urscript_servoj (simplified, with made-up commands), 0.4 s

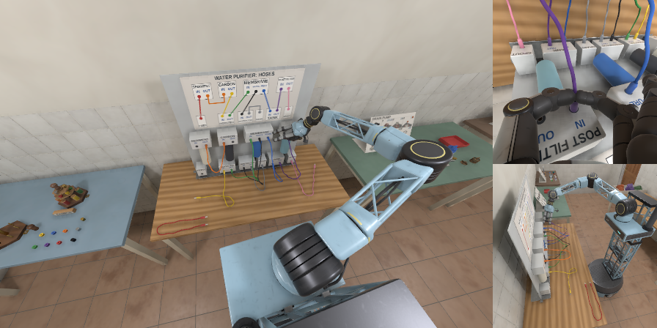R joints 78 78 78 94 -62 53 -76, 747 -324 1144, 36 32 -87, 7 93 37, 0, tips 0 -12 158, 30 113 166, 0 10 159, -30 106 170. Torso joints 741. Base. Head -16 50. Camera 9 181 1888, 62 -18 -76, -28 -96 0
servoj([1.3692, 1.3696, 1.3694, 1.6344, -1.0842, 0.9312, -1.3324])
rq_move(255)
set_thumb([0.000, -0.012, 0.158])
set_index([0.030, 0.113, 0.166])
set_middle([0.000, 0.010, 0.159])
set_ring([-0.030, 0.106, 0.170])
set_torso([0.741])
set_base([0.000, 0.000, 0.0000])
set_head([-0.2789, 0.8726])

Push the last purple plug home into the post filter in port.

servoj([1.3619, 1.3488, 1.3549, 1.6395, -1.0799, 0.9171, -1.2651])
rq_move(235)
set_thumb([0.000, -0.022, 0.159])
set_index([0.030, 0.123, 0.158])
set_middle([0.000, 0.019, 0.160])
set_ring([-0.030, 0.118, 0.163])
set_base([0.000, 0.000, 0.0008])
